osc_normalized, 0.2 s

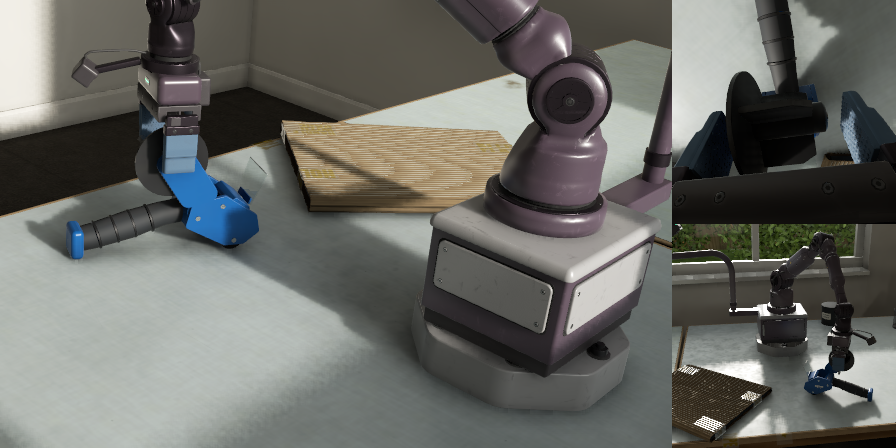R 451 136 876, 0 0 -100, 91 -42 0, 94. Camera -472 967 1346, 56 -72 -41, -76 -65 10

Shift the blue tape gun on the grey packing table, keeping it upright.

[0.002, -0.002, -0.026, 0.000, 0.000, 0.000, -1.00]
